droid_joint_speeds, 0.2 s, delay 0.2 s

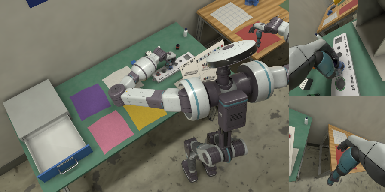R joints 70 107 -49 131 71 -53 47, 518 -502 282, 0 0 -100, 99 -15 0, 119, tips 21 -14 152, 30 130 154, 6 130 155. L joints 78 52 -71 114 63 -53 5, 640 102 60, 1 0 -100, -58 82 0, 34, tips 21 -30 153, 29 -84 155, 6 -84 155. Torso joints 472. Base. Camera -620 606 1742, 52 -11 -85, -28 -96 -5

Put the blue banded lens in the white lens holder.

[0.00, 0.00, 0.00, 0.00, 0.00, 0.00, 0.00, 0.00, 0.000, 0.000, 0.000, 0.000, 0.000, 0.000, 0.000, 0.000, 0.000, 0.00, 0.00, 0.00, 0.00, 0.00, 0.00, 0.00, 0.69, -0.001, 0.010, 0.006, 0.004, -0.011, 0.001, -0.001, -0.010, -0.006, 0.000, 0.000, 0.000, 0.00]
